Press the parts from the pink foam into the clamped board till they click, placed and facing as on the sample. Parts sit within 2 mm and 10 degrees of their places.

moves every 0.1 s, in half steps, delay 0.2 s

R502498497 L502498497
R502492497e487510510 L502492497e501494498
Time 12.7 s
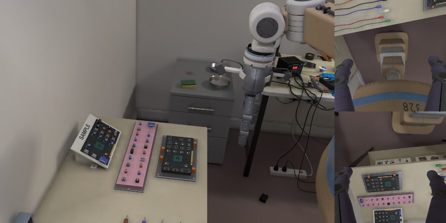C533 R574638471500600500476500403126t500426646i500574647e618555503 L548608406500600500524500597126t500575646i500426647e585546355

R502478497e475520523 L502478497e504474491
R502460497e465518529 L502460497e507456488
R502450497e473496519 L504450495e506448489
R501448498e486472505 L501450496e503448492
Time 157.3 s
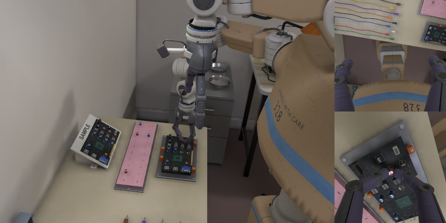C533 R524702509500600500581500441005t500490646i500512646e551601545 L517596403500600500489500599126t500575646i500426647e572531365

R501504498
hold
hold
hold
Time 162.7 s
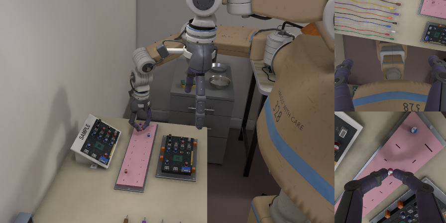C533 R483698521500600500587500550006t500489646i500511646e530599525 L517596403500600500489500599126t500575646i500426647e572531365

R631496463498608499500
R633498460498610499500
R630498461498608499500
R607500468497590498500
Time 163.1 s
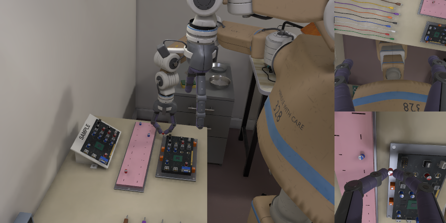C533 R504698516499600501600501491006t500489646i500511646e545600541 L517596403500600500489500599126t500575646i500426647e572531365

R582502477497568498500
R545510487498536496500
R518516493500514497500
R502514497
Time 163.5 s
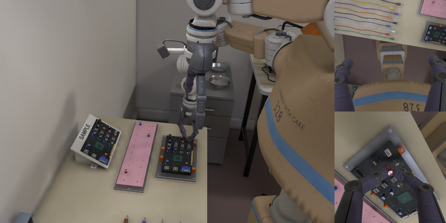C533 R527698509499600500571501429006t500489646i500511646e555602547 L517596403500600500489500599126t500575646i500426647e572531365

R502508497e492496497
R504504498e496496499
hold
R503500500
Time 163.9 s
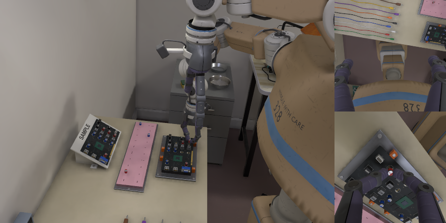C533 R531701509500600500563500422006t500489646i500511646e555603547 L517596403500600500489500599126t500575646i500426647e572531365

hold
hold
hold
hold
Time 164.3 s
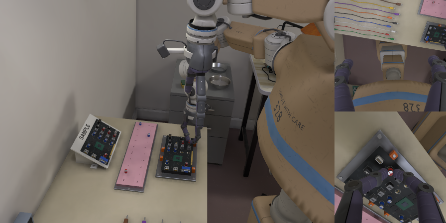C533 R531702509500600500563500422006t500489646i500511646e554603547 L517596403500600500489500599126t500575646i500426647e572531365

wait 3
R500498497t500508496i500488495
R498498499
hold
R501498498t500508497i500487495
R501502498
R501504498
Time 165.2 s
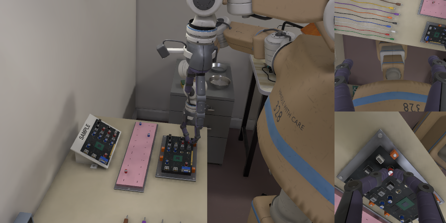C533 R530702509500600500563500422005t500490645i500511646e554603546 L517596403500600500489500599126t500575646i500426647e572531365

hold
hold
hold
R501500498t500515493i500478489
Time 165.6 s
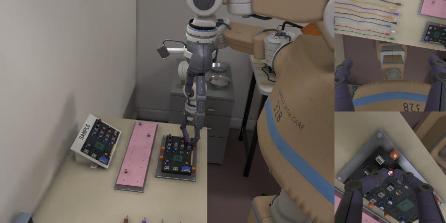C533 R530703509500600500563500422005t500490646i500511646e554603546 L517596403500600500489500599126t500575646i500426647e572531365

R501504498t500523487i500467479
R502508497t500525485i500463475
R504508498i500463476
R504508498
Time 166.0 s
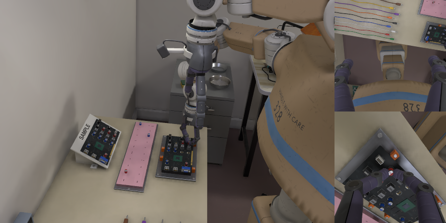C533 R530703509500600500563500422003t500491645i500511646e554603546 L517596403500600500489500599126t500575646i500426647e572531365

hold
Ri500464477
hold
R503504500t500518490i500471484
R503500500t500506497i500489496
R504494498t500499500i500501500
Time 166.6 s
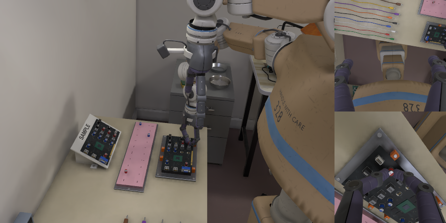C533 R530704508500600500563500422002t500491645i500510645e554604546 L517596403500600500489500599126t500575646i500426647e571531366

R503478500t500497500i500503500
R500462500500496500500t500496500i500504500
R483464510500482500500
R462478524500464500500t500496500i500503500
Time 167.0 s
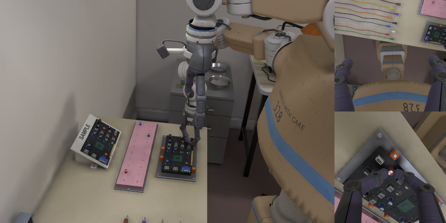C533 R530703509500600500563500422008t500489645i500513646e554603546 L517596403500600500489500599126t500575646i500426647e572531366

R435488543500440500500t500497501
R415494556500422500500t500497501i500502501
R406496562502416501500
R406496562502412501500
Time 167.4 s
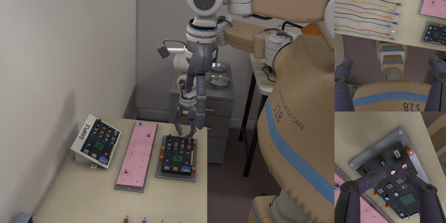C533 R525698512500600500576499435014t500485645i500516646e554601547 L517596403500600500489500599126t500575646i500426647e572531365

R406496562502412501500t500499500e445492461
R403496562500410503500
R406500562500414503500
R411508561502416501500
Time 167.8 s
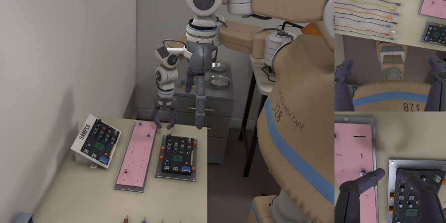C533 R505698525501600499599499490018t500483646i500517647e545600541 L517596403500600500489500599126t500575646i500426647e572531365

R427512550503430502500
R444514538502446504500e442560394
R466508519502466504500e467552425
Re488530463
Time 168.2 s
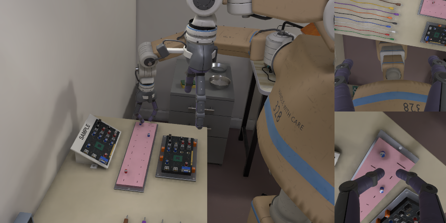C533 R484700539501600499586499551019t500482646i500517647e530603525 L517596403500600500489500599126t500575646i500426647e572531365

R503498500
hold
hold
R505496496
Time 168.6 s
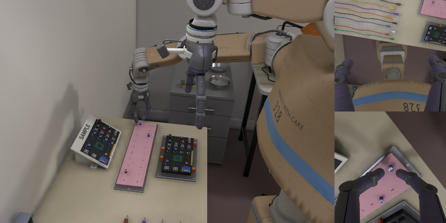C533 R479701542500600499577500563019t500482646i500517647e526610515 L517596403500600500489500599126t500575646i500426647e572531365

hold
R507500498
R508508496
R506514495
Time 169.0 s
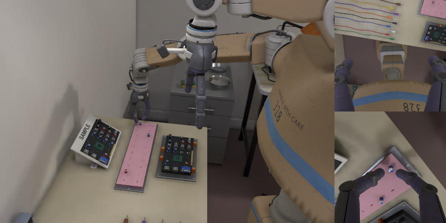C533 R479701542500600500578500563019t500482646i500517647e526610515 L517596403500600500489500599126t500575646i500426647e572531365

R506512495
R505508496t500504500i500494500
hold
Rt500504500i500494499
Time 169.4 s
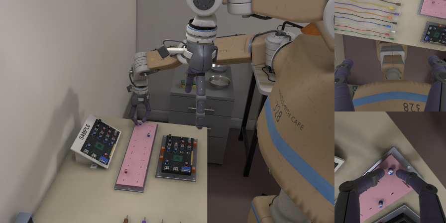C533 R479705542500600500578500563019t500482646i500517647e527613514 L517596403500600500489500599126t500575646i500426647e572531365

Rt500504500i500494499
Rt500504500i500494500
Rt500501499i500498499
Rt500503498i500493497
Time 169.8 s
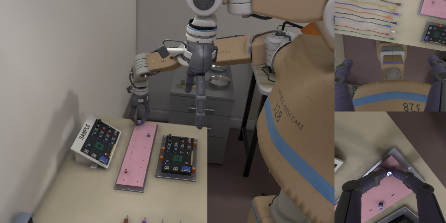C533 R479705542500600500578500563008t500487646i500512647e527614513 L517596403500600500489500599126t500575646i500426647e572531365

Rt500505497i500491495
R505486496t500505498
R505468496t500505498
R512456491500510500500i500492497
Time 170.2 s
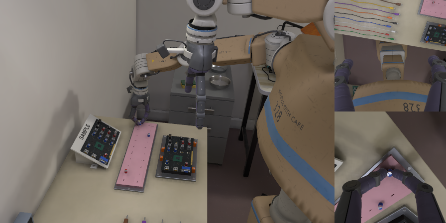C533 R479705542500600500578500563006t500487645i500510646e527614513 L517596403500600500489500599126t500575646i500426647e572531365

R524460481500532500500
R538474466501558498500
R549486452500582497500
R555492444500600500500e549490567
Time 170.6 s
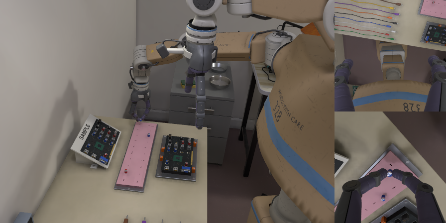C533 R480699540500600500583500555006t500488645i500510646e528606519 L517596403500600500489500599126t500575646i500426647e572531365

R555494441500608500500
R556494439500612500500
R556496439498608499500
R556498439497610500500
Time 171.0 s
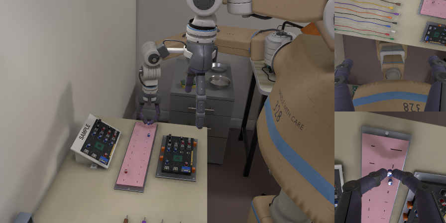C533 R490698531500600501600500491006t500488645i500510646e538603534 L517596403500600500489500599126t500575646i500426647e572531365

R555498441497610500500
R556498442498612499500
R555498444498610499500
R555498441498612499500e503502502
